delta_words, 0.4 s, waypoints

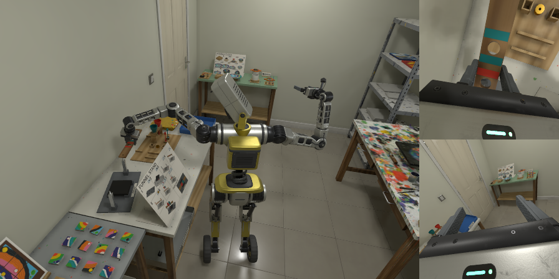R 641 603 1568, -36 9 93, 93 13 34, 110. L -508 959 1389, -16 93 32, 98 19 -7, 46. Base. Camera 1929, 2 55 83, 100 -3 0

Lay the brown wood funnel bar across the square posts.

R right 0 L left 11 down 10 near 152 ccw 4 close 9 B500500500
